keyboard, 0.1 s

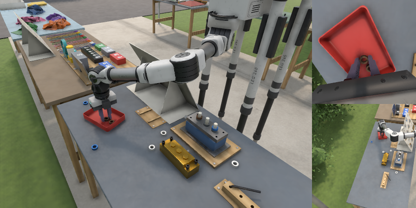R -234 619 760, 1 100 0, 81 0 58, 25. Base. Camera 639, 0 58 82, 100 0 0

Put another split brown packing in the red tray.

> z13
